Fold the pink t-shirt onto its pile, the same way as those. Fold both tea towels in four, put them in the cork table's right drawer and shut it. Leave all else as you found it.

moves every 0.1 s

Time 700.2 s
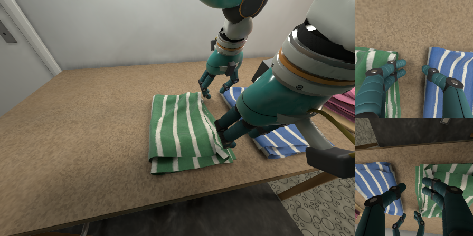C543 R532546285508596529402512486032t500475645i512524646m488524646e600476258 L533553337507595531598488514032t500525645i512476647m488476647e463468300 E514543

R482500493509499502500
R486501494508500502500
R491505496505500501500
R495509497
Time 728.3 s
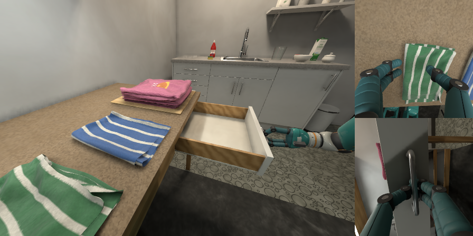C532 R598588355414523545520597489000t500498643i512499645m488500644e612517296 L406540265500600505535495594050t500534645i512467647m488467647e398458191 E454532

hold
hold
Rt500517490i500489492m500489494
Rt500503499i500500499m500499500
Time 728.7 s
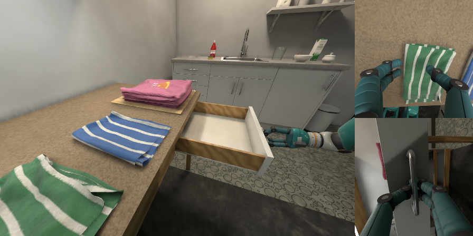C532 R598588355414523545520597489000t500498643i512500645m488500644e612518296 L406540265500600506535495594050t500534645i512467647m488467647e398458192 E454532

Rt500491502i500509501m500508502
Rt500483502i500517501m500516502
Rt500476502i500523501m500520502
Rt500474501i500526501m500527501
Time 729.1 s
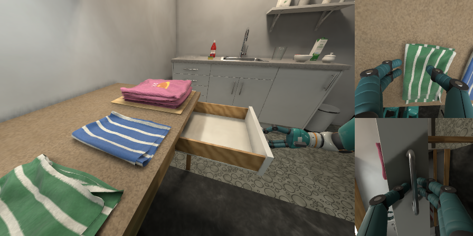C532 R598588355414523545521597489021t500479646i512518646m488516646e612518296 L406540265500600506535495594050t500534645i512467647m488467647e398458192 E454532

Rt500483500
Ri500511500m500513500
Rt500494500
hold
Rt500495501
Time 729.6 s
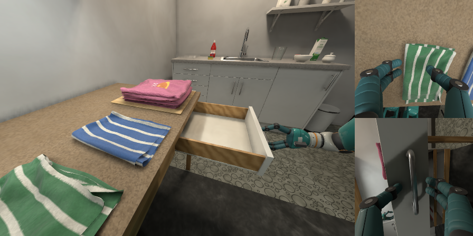C532 R598588355414523545521597489049t500467645i512533647m488533647e612518296 L406540265500600506535495594050t500534645i512467647m488467647e398458192 E454532

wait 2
Rt500496501
R499500501
Rt500496501
R499500501
R500500501
R501500500
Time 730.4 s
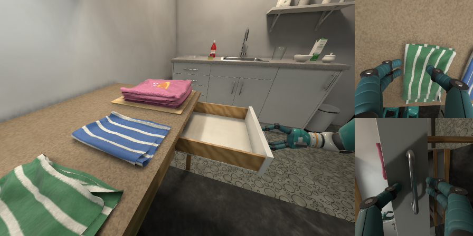C532 R599588355414523545520597489050t500465646i512533647m488533647e612518296 L406540265500600506535495594050t500534645i512467647m488467647e398458192 E454532

R501500500
hold
Rt500499500
hold
R501500500t500501500
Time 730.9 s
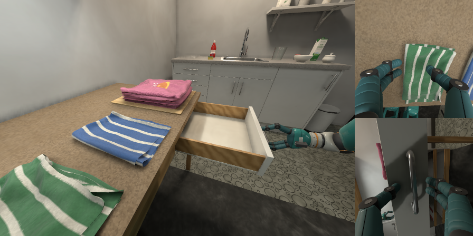C532 R599588355414523545521597489052t500463646i512533647m488533647e612519295 L406540265500600505535495594050t500534645i512467647m488467647e398458192 E454532

R508497496499503497500
R516494492497505494500t500502499
R519490493496506493500t500502499
R513484497496505492500
